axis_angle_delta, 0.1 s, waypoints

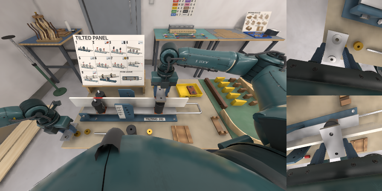R 407 -194 185, 0 0 -100, -26 -96 0, 48. L 390 308 53, 1 0 -100, -26 -97 0, 48. Base. Head -15 49. Camera 105 -20 551, 64 -17 -75, -26 -97 0

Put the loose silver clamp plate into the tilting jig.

right position: 0.0 0.0 -1.9; rotation: -0.09 -0.53 -0.84 0.7; gripper: 3.0
left position: 0.1 0.0 0.1; gripper: 3.0
base: 0.0 0.0 0.0
head: 0.4 -0.3
